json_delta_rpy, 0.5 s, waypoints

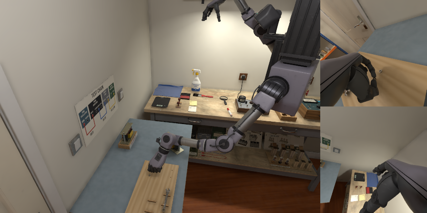R 555 -37 1726, 0 0 -100, 100 0 0, 96, tips 15 -12 123, 26 105 124, 5 106 125, -16 106 122, -40 102 103. L 441 663 939, 0 1 -100, -2 -100 -1, 0, tips 15 -35 108, 21 -54 110, 5 -45 64, -12 -43 57, -28 -40 52. Base. Camera -133 1225 1857, 59 -63 -50, -74 -67 -2

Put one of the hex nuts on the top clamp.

{"right": {"position": {"x": 0.1, "y": -0.1, "z": 0.1}}, "left": {"position": {"x": 88.5, "y": -178.9, "z": 55.4}, "rotation": {"roll": -0.6, "pitch": 0.2, "yaw": 13.5}, "thumb": {"thumb_x": 0.6, "thumb_y": -4.9, "thumb_z": -2.1}, "index": {"index_x": -1.0, "index_y": 4.8, "index_z": -2.9}, "middle": {"middle_x": 0.0, "middle_y": 0.0, "middle_z": -0.1}, "ring": {"ring_x": 0.1, "ring_y": -0.2, "ring_z": -0.3}, "little": {"little_x": 0.2, "little_y": -0.2, "little_z": -0.2}}, "base": {"forward": -0.1, "left": 0.2, "turn_left": 0.0}}
